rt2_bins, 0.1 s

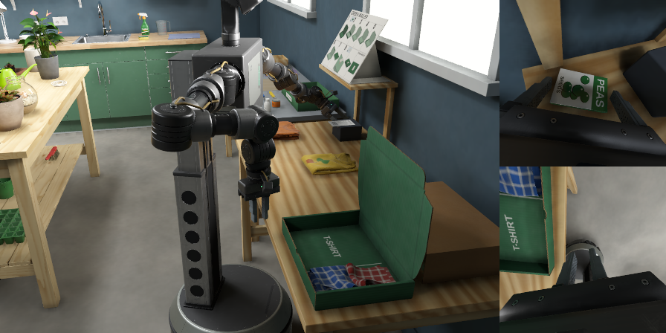R 237 -496 972, 0 0 -100, -77 -64 0, 24. L 454 777 842, 77 -17 -62, -22 -98 0, 110. Base. Camera 459 -1657 1658, -19 89 -41, 98 20 -2

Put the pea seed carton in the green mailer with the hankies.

0 128 128 128 128 128 128 198 129 128 127 128 128 128 0 128 128 128
